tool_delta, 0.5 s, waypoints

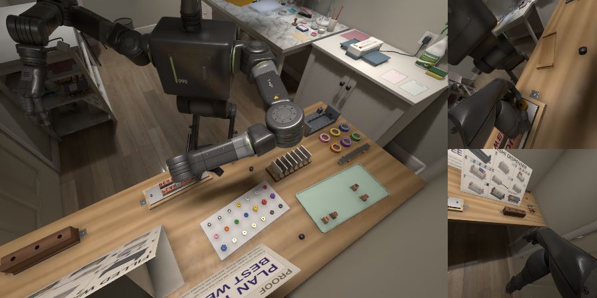R -547 453 494, 0 100 0, -15 0 -99, 96, tips 15 -12 123, 21 106 124, 4 106 125, -13 107 122, -28 104 102. L -86 674 388, 1 100 0, -14 0 -99, 10, tips 17 -29 106, 18 -64 107, 6 -45 65, -10 -42 58, -22 -41 52. Base. Camera 694, 0 81 59, 100 0 0

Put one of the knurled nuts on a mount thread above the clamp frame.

R500500500t500500500i500500500r500500500 L500500500500500500506t500503500i500496500m500500502r500500501l500500500 B500500500
